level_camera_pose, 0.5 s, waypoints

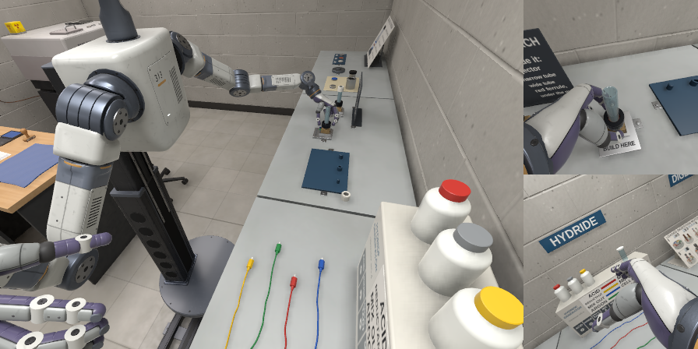R -191 240 134, 86 35 37, 46 -21 -86, 96, tips 15 -12 123, 21 106 124, 4 106 125, -13 107 122, -28 104 102. L 273 599 1063, -6 87 -49, -99 1 14, 51, tips 15 -14 124, 24 -80 125, 6 -79 125, -10 -40 65, -22 -40 58. Base. Camera 1513, -4 65 76, 100 6 0
R452560284586535537546479414096t500500500i500500500m500500500r500500500l500500500 L568650516494587451401501514051t500500500i500500500m500500500r500500500l500500500 B500500500

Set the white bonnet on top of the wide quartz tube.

L570639527493586449401501515047t500496500i500502500m500502500r500500501l501500501
